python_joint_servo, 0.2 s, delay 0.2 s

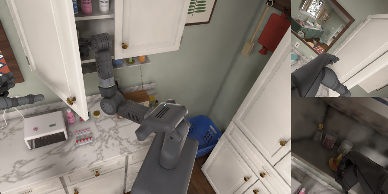R joints 83 3 10 86 -26 -110 11, 578 -350 535, 36 -1 -93, 74 -61 29, 0, tips 18 36 106, 19 54 108, 7 45 64, -10 43 57, -22 41 52. L joints 101 27 -13 83 93 -89 85, 394 123 773, -20 -97 -17, -98 21 -2, 96, tips 15 12 123, 21 -106 124, 4 -106 125, -13 -107 122, -28 -104 102. Torso joints 339. Camera -1 385 1154, 20 -69 -70, -92 -37 10
right.servo_j([1.452, 0.053, 0.168, 1.493, -0.449, -1.919, 0.195])
right.gripper.move(0.000)
right.move_thumb(0.018, 0.036, 0.106)
right.move_index(0.019, 0.054, 0.108)
right.move_middle(0.007, 0.045, 0.064)
right.move_ring(-0.010, 0.043, 0.057)
right.move_little(-0.022, 0.041, 0.052)
left.servo_j([1.761, 0.469, -0.223, 1.445, 1.623, -1.552, 1.481])
left.gripper.move(0.096)
left.move_thumb(0.015, 0.012, 0.123)
left.move_index(0.021, -0.106, 0.124)
left.move_middle(0.004, -0.106, 0.125)
left.move_ring(-0.013, -0.107, 0.122)
left.move_little(-0.028, -0.104, 0.102)
torso.move(0.339)

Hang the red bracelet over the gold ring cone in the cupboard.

right.servo_j([1.451, 0.054, 0.185, 1.480, -0.443, -1.938, 0.192])
right.move_thumb(0.018, 0.035, 0.106)
right.move_index(0.019, 0.055, 0.108)
